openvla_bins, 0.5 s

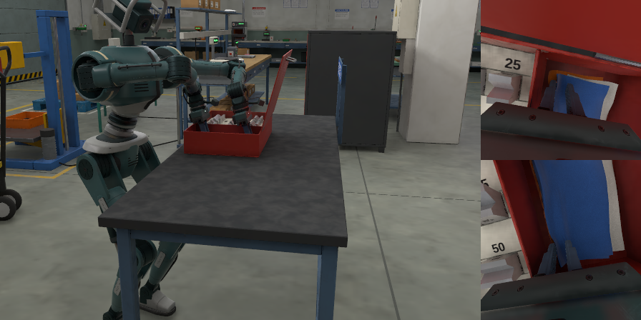R -141 -97 1963, 26 94 20, -19 26 -95, 18. L 42 -87 1933, 29 94 21, -19 27 -94, 20. Base. Camera 503, 1 -96 -28

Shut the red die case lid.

127 112 123 128 128 128 47 127 112 123 128 128 128 47 128 128 128
